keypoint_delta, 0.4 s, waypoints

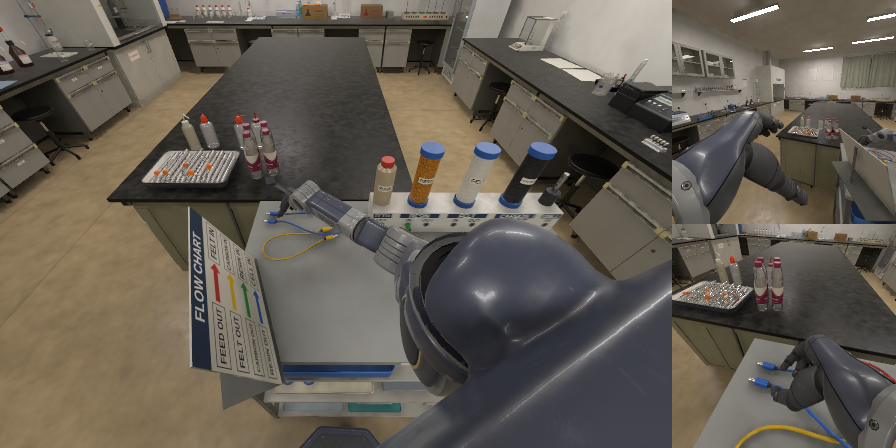R -192 622 666, -54 84 4, 8 0 100, 15, tips 15 26 125, 15 69 126, 7 43 74, -10 40 66, -21 39 60. L -479 241 -210, 28 61 74, 59 50 -64, 96, tips 15 12 123, 21 -106 124, 4 -106 125, -13 -107 122, -28 -104 102. Base. Head -42 46. Camera 693, 0 72 69, 100 0 0

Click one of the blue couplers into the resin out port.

R495517500500500496501500505t500500500i500500499m500500500r500500500l500501500 L500500499 B500500500 E501500
